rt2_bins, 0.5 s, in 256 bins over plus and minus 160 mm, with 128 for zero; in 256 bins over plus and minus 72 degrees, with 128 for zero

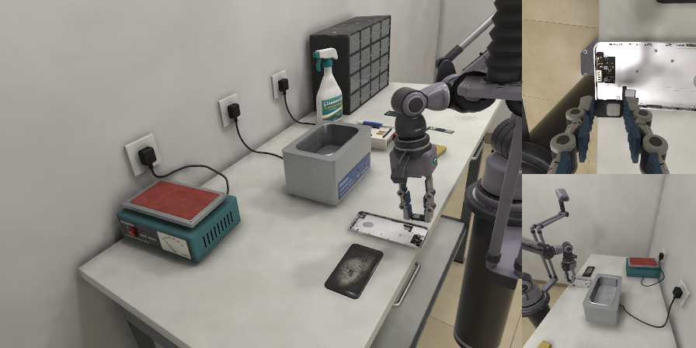R 141 181 53, -14 0 -99, 99 2 -14, 29. Camera -37 858 536, 58 -66 -48, -79 -60 -13

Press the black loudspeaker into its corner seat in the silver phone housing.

0 128 128 118 128 129 130 190
